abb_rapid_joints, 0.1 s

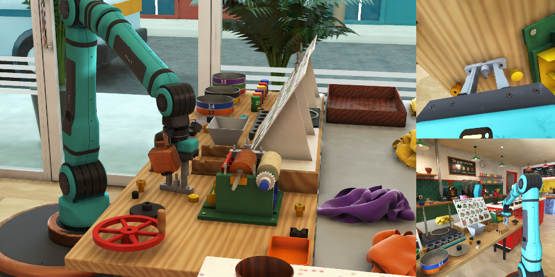R joints 45 1 115 0 64 61, 468 -401 810, 0 0 -100, 96 -27 0, 34. Base. Camera 762 -1933 1414, -13 95 -30, 99 14 1
MoveAbsJ [44.5,1.0,114.9,0.0,64.1,61.3], vmax, fine, tool0;
g_MoveTo 33.7;
Set_base [0.0,0.0,0.0];

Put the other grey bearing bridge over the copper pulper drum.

MoveAbsJ [44.6,1.0,114.8,0.0,64.2,61.3], vmax, fine, tool0;
g_MoveTo 0.0;
